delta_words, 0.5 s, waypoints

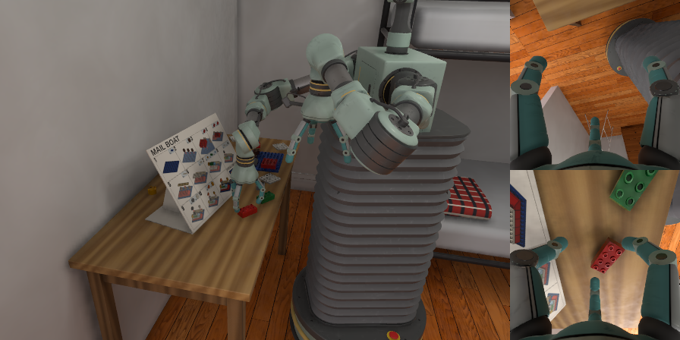R -28 673 1109, -3 100 4, 62 5 -78, 89, tips 0 -53 147, 45 26 147, -46 26 147. L 162 371 860, 0 100 0, -2 0 100, 142, tips 0 82 147, 71 -41 147, -71 -41 147. Base. Camera 714, 1 44 90, 100 -2 0

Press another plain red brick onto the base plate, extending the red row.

R down 16 tipaway 0 close 2t500502500i499499500m502499500 L right 0 B500500500
